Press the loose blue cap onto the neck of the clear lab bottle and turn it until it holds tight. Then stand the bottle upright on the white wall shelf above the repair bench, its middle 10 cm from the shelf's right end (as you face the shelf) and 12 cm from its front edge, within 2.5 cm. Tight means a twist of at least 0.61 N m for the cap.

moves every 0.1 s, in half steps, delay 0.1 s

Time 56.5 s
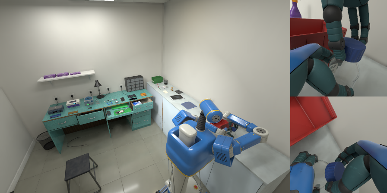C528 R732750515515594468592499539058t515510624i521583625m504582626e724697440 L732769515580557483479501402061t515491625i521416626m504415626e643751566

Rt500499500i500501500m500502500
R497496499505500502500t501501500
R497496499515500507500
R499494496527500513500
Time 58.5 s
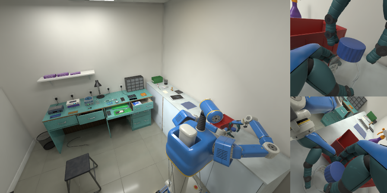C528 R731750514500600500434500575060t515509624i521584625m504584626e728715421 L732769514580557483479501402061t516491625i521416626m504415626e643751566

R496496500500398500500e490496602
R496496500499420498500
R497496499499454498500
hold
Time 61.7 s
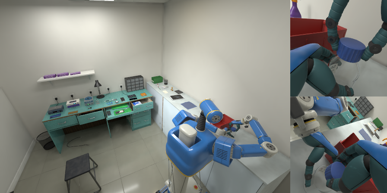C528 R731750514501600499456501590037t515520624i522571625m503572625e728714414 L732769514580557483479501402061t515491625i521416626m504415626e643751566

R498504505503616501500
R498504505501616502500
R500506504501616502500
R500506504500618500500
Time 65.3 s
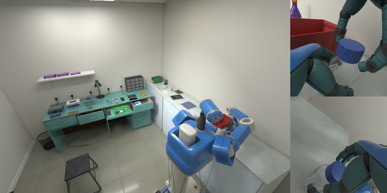C528 R733751515500600500505500400063t515508624i521585625m504586625e713689462 L732769515580557483479501402061t515491625i521416626m504415626e643751566

R498496501500460500500e487460494
R498494501500426500500e477428491
R498496501500400500500e482422475
R497496499500384500500
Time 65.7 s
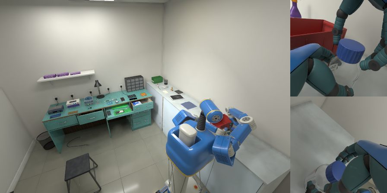C528 R733751515500600500537500407060t515510624i521584625m504584625e709678460 L732769515580557483479501402061t515491625i521416626m504415626e643751566

R497498499500380500500
R498498501500380500500
R498496501500380500500
R497496499500378500500
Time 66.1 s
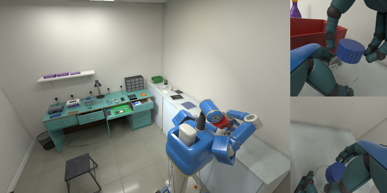C528 R733751516500600500592500460060t515510624i521584625m504584625e713671446 L732769515580557483479501402061t515491625i521416626m504415626e643751566

R496496500500378500500
R496498500501378502500e526508394
R496498500501380502500
R497498497501386502500
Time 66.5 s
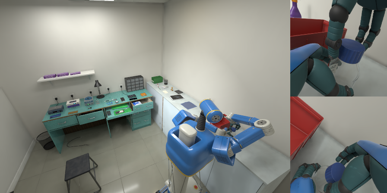C528 R732751516500600499592501538060t515510624i521584625m504584625e718672426 L732769515580557483479501402061t515491625i521416626m504415626e643751566

R497498497502392499500e516526423
R497498497502400499500
R497498499502410499500
R498496501501416502500e521554471
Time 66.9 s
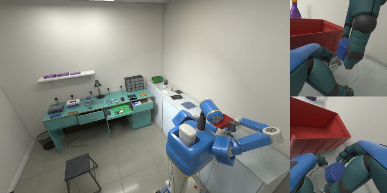C528 R731751515500600499546500589060t515510624i521584625m504584625e720677414 L732769514580557483479501402061t515491625i521416626m504415626e643751566

R498498501500416500500e531588480 Lt505455488m500517496
R497498499500412500500e536618488
R497500497500408500500e534634504
R497498497500398500500e526622539
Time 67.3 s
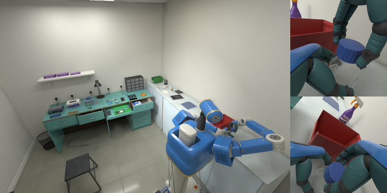C528 R731751515500600500493500600060t515510624i521584625m504584625e726695411 L732769514580557483479501402061t516491625i521416626m504415626e643751566

R497498497500388500500
R496496500500386500500
R496496500500394500500
R496492500501414497500
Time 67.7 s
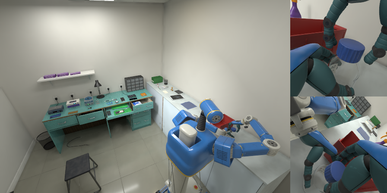C528 R731751515499600500430500571060t515510624i521584625m504584625e728709424 L732769514580557483479501402061t517491625i521416626m504416626e643751566

R497486499501438497500
R499486498499464498500e493490537 Lt502455488
R499490498
hold
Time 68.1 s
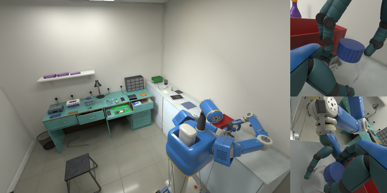C528 R732749514500600500409499540060t515510624i521584625m504584625e727708433 L732769515580557483479501402061t517491625i521416626m504416626e643751565

hold
hold
Rt500505500i500495500m500495500
hold
Rt500505500i500495500m500495500
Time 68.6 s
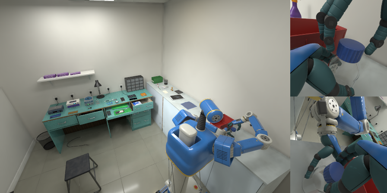C528 R732749514500600500408500540055t515512624i521582625m504582625e727708433 L732769514580557483479501402061t517491625i521416626m504416626e643751565

Rt500504500i500495500m500495500 Lt501455488
Rt500504500i500495500m500495500
Rt500504500i500495500m500495500
Rt500504500i500495500m500495500
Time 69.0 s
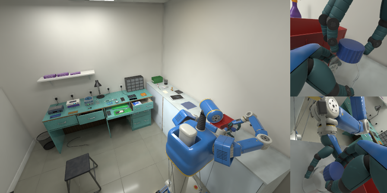C528 R732749514500600500409500540044t515516624i521576625m504575625e727708433 L732769514580557483479501402061t516491625i521416626m504415626e643751565

R496498500t500499500i500499500m500495500
R496502500t500512498i499493498m501497499
R497504499t502529493i499483496m501492498
R497506499t504543485i499474492m501488496
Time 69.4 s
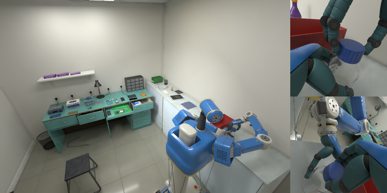C528 R731749514500600500409500540040t515517624i521573625m504572625e727708433 L732769514580557483479501402061t515491625i521416626m504415626e643751565

Rt504543484i499474491m500487495
Rt504543484i499472491m500485495
R498506501
R498506501500508500500m501485495
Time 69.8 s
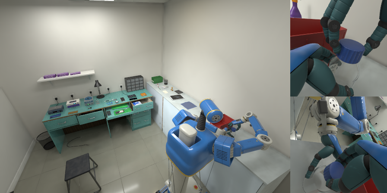C528 R731750514500600500409500541038t516519624i521572625m503572625e727709432 L732769514580557483479501402061t515491625i521416626m504415626e643751565

R497506503500526500500t504543483
R499506503500552500500
R499506503500582500500
R498504501500602500500
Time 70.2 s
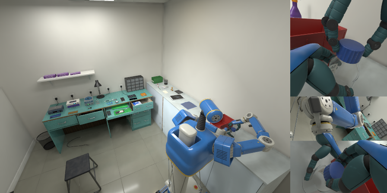C528 R731750515501600500424500565038t516519624i521572625m504572625e728709424 L732769515580557483479500402061t515491625i521416626m504415626e642751566

R497506503500612500500
R497506503500616500500
R498504505500616500500
R498506505501614502500
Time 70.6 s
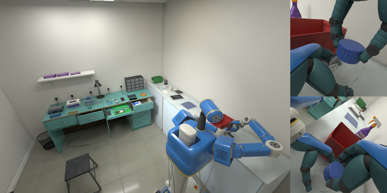C528 R731750515501600499488501599038t516519624i521572625m504572625e727702410 L732769514580557483479501402061t515491625i521416626m504415626e642751566

R498506505501614502500
R498506505502614499500
R500506504502614499500
R500506506500616500500
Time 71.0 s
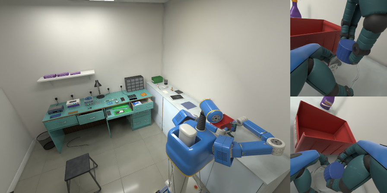C528 R731750515500600500557501582038t514519624i521572625m504572625e726694412 L732769514580557483479501402061t515491625i521416626m504415626e642751566

R502506506500616500500
R501506504499616498500
R501506504499616498500
R503506501499612498500
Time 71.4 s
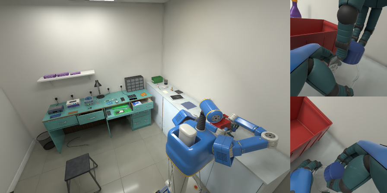C528 R732750516499600500598501522038t513519624i521571625m504572625e726693428 L732769515580557483479500402061t515491625i521416626m504415626e642751566

R503506501499600498500
R500506500499584498500
R500504500498566501500
R499504498498550501500t512543483
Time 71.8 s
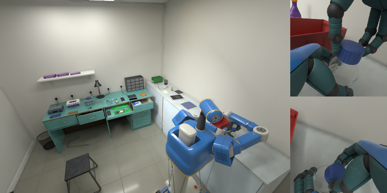C528 R732750516500600500594500466037t507520623i522570625m504573625e723695442 L732769515580557483479500402061t514491625i521416626m504415626e642751566

R499504498500538500500
R499504496500528500500t517543483m500482494
hold
Rt519543483
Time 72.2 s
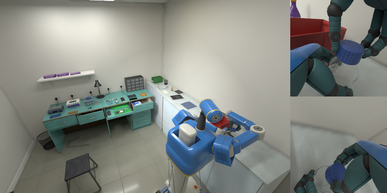C528 R733750516500600500587500450037t505520623i522570625m505574625e722696446 L732769514580557482478500402061t513491624i521416626m504415626e642751566

Lt506456488m501518496
Rt521543482
hold
R499504498500510500500t521544482
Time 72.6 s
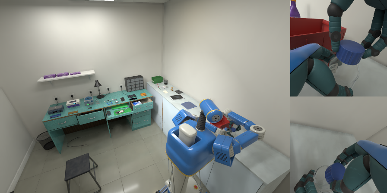C528 R732750516500600500587500451037t507520623i522570625m505574625e722696446 L732769514580557482478500403061t514491624i521416626m505415626e642751566

R499504498500516500500
R497504499501524502500t521544482
R497504499501528502500
R497504499499528503500t523544481m499482494
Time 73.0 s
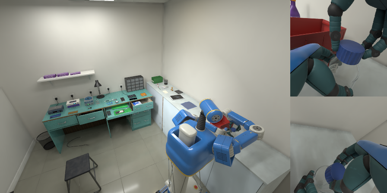C528 R733750516500600500581500442037t508520624i522570625m505574625e722697448 L732769514580557481477500403061t514491624i522416626m505415626e642751566

R497504499498524501500 Lt507455488m499518496
R498504501500518500500
hold
hold
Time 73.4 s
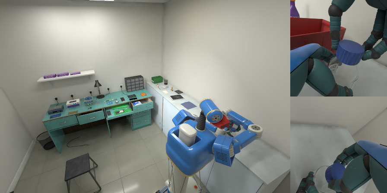C528 R733750516501600500576500435037t510520624i522570625m504574625e721698450 L732769514580557481477500403061t513491624i522416626m505415626e642751566

hold
R498498501500500500500 Lt509455488i498530494
hold
hold
hold
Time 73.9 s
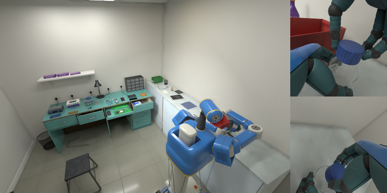C528 R733750516501600500578499437037t511520624i522570625m504574625e721697450 L732769514580557481477500403061t514491624i521416626m505415626e642751566

R497498499500500500500
hold
hold
hold
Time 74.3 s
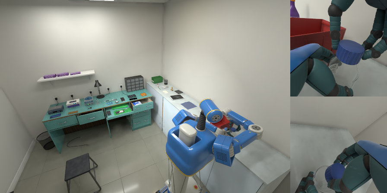C528 R733750516501600500579499439037t512520624i522570625m504574625e721697449 L732769514580557481477500403061t514491624i521416626m505415626e642751566

Rt515537487i498479493m500486496
Rt507515498i499492499m500494499
Rt500499500i500501500m500501500 Lt510455488
Rt501497500i500503500m500503500
R497498499t502496500i500505500m500505500
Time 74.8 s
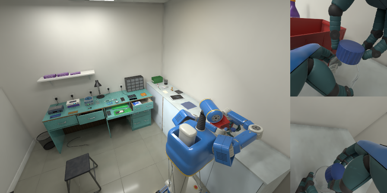C528 R733750516501600500579499438041t510517624i522571625m504575625e721697449 L732769515580557482478501403061t516491624i520416626m504415626e642751566

Rt503486500i499516500m500515500
Rt504486500i499518500m500511500
Rt502493500i499510500m500505500 Lt501455488m501515497
Rt501500500i499501500
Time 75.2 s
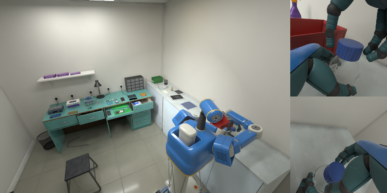C528 R733750516501600500578499437068t514505624i522588625m504588625e721698450 L732769515580557483479501402060t522492624i519416625m504417625e643751566

Lt499454488
Rt500502500
Lt498455488
hold
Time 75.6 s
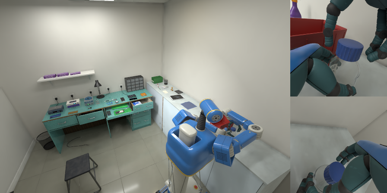C528 R733750516501600500578499437065t515506624i521587626m504587626e721698450 L732769515580557483479501402061t520492624i519416625m504417625e643751565

hold
hold
Lt499455488
L499498498
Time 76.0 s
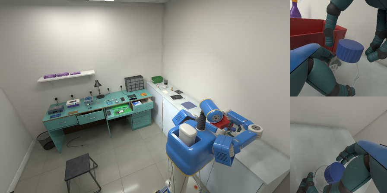C528 R733750516501600500578499437065t515507624i521587626m504587626e721698450 L732769515580557483479501402061t518492624i520416625m504416625e643751565

L499498496
hold
hold
hold
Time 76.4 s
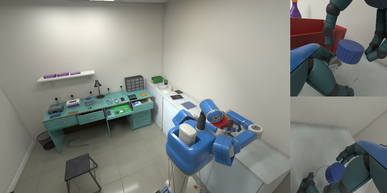C528 R733750516501600500578499437065t515507624i521587626m504587626e721698450 L732769514580557483479501402061t516491624i520416625m504416625e643751565

R497482499e494480500 Le503510501
R499464496e489458498
R503432490e481424490
R510408481499500498500e474398478
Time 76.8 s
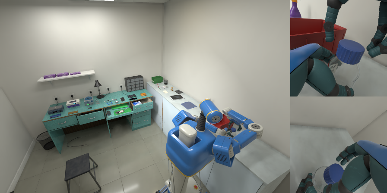C528 R733745515501600500578499437065t515507624i521587626m504586626e719690449 L732769514580557483479501402061t516491624i520416625m504416625e643752565

R524404461502498493500e473388457
R535416440502494484500e471392436
R547440420505490474500e474406416
R551458410506488466500e483432404 L499496498
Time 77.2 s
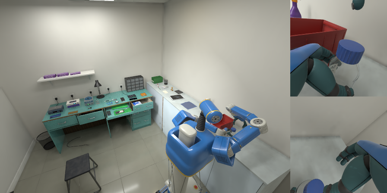C528 R739729506510599502580493440065t515507624i521587626m504586626e714670438 L732769514580557483479501402061t515491624i520416625m504416625e643752565

R556472406507486461500e495464397 L499482498
R555478404507486461500e502484392 L500462500
R556480406507486461500e499496391 L499424503
R554478405507486461500e497504392 L492392507
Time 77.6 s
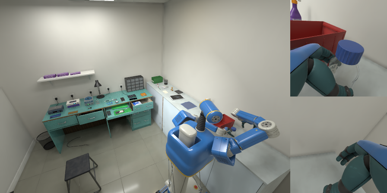C528 R751725488534594508581475446065t515507624i521587626m504586626e713665417 L732763515580557483479501402061t514491624i520416625m504415626e645750566

R548478413506486459500e494510400 L480376520500502500500
R540480425506486459500e493518409 L469378536
R526488445506486459500e499528430 L457392555500504500500
R515494466506486459500 L449408569500506500500
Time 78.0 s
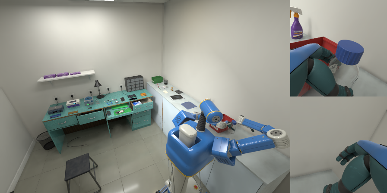C528 R761721474556581516577457453065t515507624i521587626m504586626e712668399 L727741520580558482478500403061t514491624i520416625m504415626e644740572

R502498484506486459500 L448428571499508498500
R496500495507486461500 L453450563499508498500e436478552
R494498500506488470500 L465466543e452482537
R496498500506492481500 L478478526502504499500
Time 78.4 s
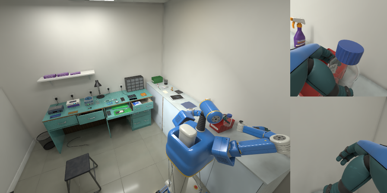C528 R762721472572565525568441457065t515507624i521587626m504586626e713672395 L719731532579557478473500404061t514491624i520416625m504415626e633735582

R497498499503496490500 L489488511
hold
R497498499
hold
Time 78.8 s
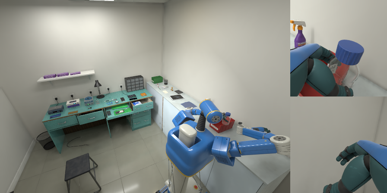C528 R762721472574562527567438458065t515507624i521587626m504586626e713673394 L718730533579557478472501404061t514491624i520416625m504415626e631734583

L496496500
R496494500 L496494500
R497488499e500490506 L496488500e500490500
R497478499e502478506 L497476499e500480500
R497466499e502468506 L497464499e500468500
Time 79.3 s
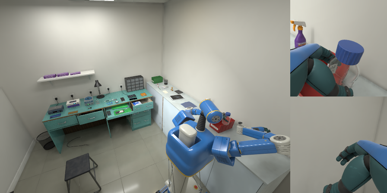C528 R762719472574562527567438458065t515507624i521587626m504586626e713671395 L718728533579557478472501404061t514491624i520416625m504415626e631733583

R496456500e501460504 L497456499e500458500
R496446500e501454502 L496446500e502452499
R497436499e498448501 L496436500e504444499
R497434499e497448499 L496434500e504444499
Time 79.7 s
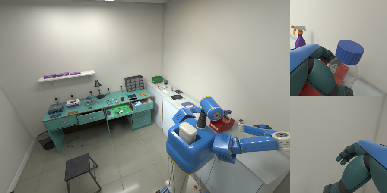C528 R762710472574562527567438458065t515507624i521587626m504586626e713662394 L718719533579557478472501404061t514491624i520416625m504415626e631724583

R497442499e500450500 L497440499e502448499
R496444500e501450502 L497444499e502450499
R497446499e501450504 L497446499e500450500
R496446500e501450504 L496446500e500450500
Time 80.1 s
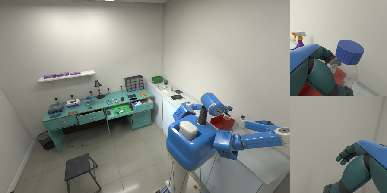C528 R762700472574562527567439458065t515507624i521587626m504586626e712652394 L718708533579557478472501404061t514491624i520416625m504415626e632714583

R497446499e501450504 L496446500e500450500
R496446500e501450504 L496446500e500450500
R497448499e502452506 L496448500e498450501
R497446499e501450504 L496446500t505455488i501530494m500517496e500448500
